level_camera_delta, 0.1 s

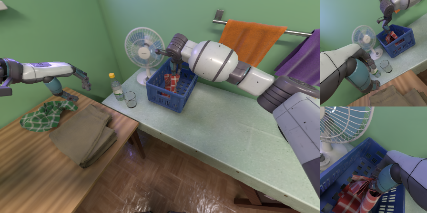R 97 469 642, -2 100 -6, 37 6 93, 0, tips 21 44 154, 30 63 155, 4 64 155. L -326 327 336, 8 98 15, -49 17 -85, 40, tips 22 -28 153, 30 -88 154, 6 -88 155. Base. Head 0 52. Camera 1384, 0 78 62, 100 0 0

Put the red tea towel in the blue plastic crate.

R509516515495502502501t505541482i498476488m502487493 L500500500500500500501t500500500i500500500m500500500
